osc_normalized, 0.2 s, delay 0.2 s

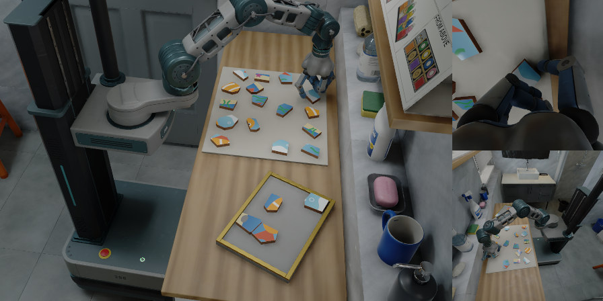R 640 282 38, 0 0 -100, 56 -83 0, 0, tips 0 22 127, 39 0 158, 0 -18 94, -39 0 157. Base. Camera 537 -1071 1047, -11 70 -71, 99 17 2

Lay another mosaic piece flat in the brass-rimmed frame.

[0.000, 0.000, 0.000, 0.000, 0.000, 0.000, 1.00, 0.000, 0.000, 0.000, 0.000, 0.000, 0.000, 0.000, 0.000, 0.000, 0.000, 0.000, 0.000, 0.000, 0.000, 0.000]
